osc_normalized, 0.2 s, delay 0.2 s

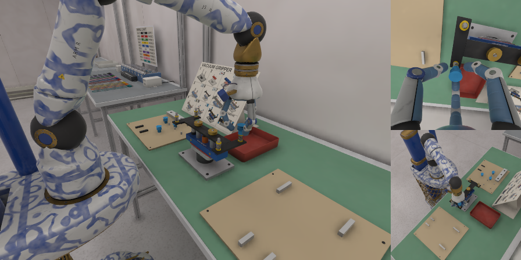R 490 -183 1021, 2 0 -100, 34 94 1, 36, tips 0 -26 146, 23 13 147, -23 13 147. Base. Camera 92 -544 1269, 49 75 -44, 83 -56 -1

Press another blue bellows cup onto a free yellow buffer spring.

[0.006, 0.125, 0.142, 0.000, -0.001, 0.041, 0.47, 0.000, 0.000, 0.000, 0.000, 0.000, 0.000, 0.000, 0.000, 0.000, 0.000, 0.000, 0.000]
